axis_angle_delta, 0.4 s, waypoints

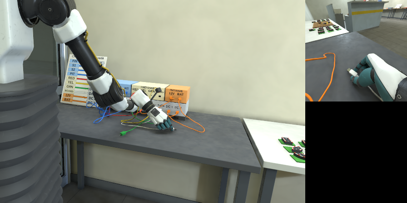R 339 -625 15, 22 -58 -79, -93 -36 0, 6, tips 15 31 125, 15 62 127, 6 43 74, -10 40 66, -22 39 60. Base. Camera -703 -421 395, 97 -10 -23, -9 -99 6

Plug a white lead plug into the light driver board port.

position: 0.0 0.0 -0.2; rotation: 0.93 0.36 -0.07 0.2; gripper: 0.0; thumb: 0.2 2.0 -0.8; index: 0.3 -1.9 -0.8; middle: 0.0 0.0 -0.4; ring: 0.0 0.0 -0.4; little: 0.1 0.1 -0.4
base: 0.0 0.0 0.0
